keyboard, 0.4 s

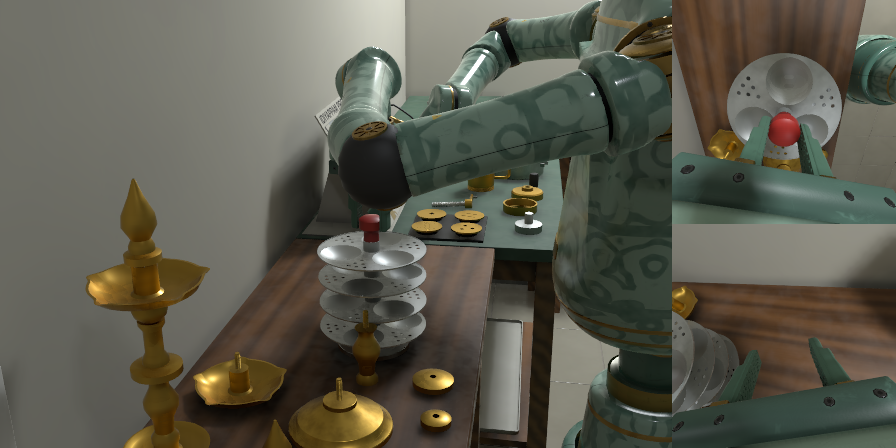R 50 427 1314, -64 77 -7, -10 0 100, 60. L 38 387 1111, 0 100 0, 90 0 -43, 34. Base. Camera 593, -1 33 94, 100 4 0

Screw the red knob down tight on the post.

L> z30
